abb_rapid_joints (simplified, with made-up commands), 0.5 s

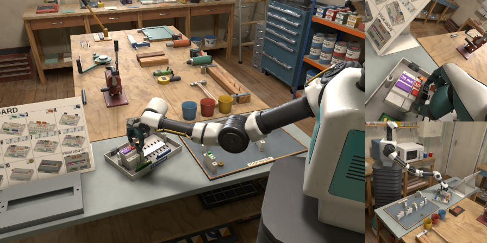R joints 47 0 45 -12 -55 28, 687 -253 77, 4 8 -100, 92 -39 1, 26, tips 14 17 124, 15 71 125, 7 45 63, -10 43 56, -22 41 51. Torso joints 454. Base. Camera 136 598 812, 32 -79 -53, -93 -37 -1
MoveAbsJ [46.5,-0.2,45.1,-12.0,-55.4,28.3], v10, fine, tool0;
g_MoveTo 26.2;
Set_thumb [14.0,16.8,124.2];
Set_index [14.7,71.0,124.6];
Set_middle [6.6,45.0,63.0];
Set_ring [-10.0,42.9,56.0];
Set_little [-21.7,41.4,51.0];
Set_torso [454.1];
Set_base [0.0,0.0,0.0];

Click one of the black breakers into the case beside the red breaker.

MoveAbsJ [46.6,-0.3,46.1,-11.9,-56.4,28.1], v20, fine, tool0;
g_MoveTo 11.3;
Set_thumb [15.9,37.4,120.3];
Set_index [17.1,54.3,120.4];
Set_middle [6.6,44.3,62.9];
Set_ring [-10.1,43.2,55.8];
Set_little [-21.0,40.5,51.6];
Set_base [0.1,0.0,0.0];
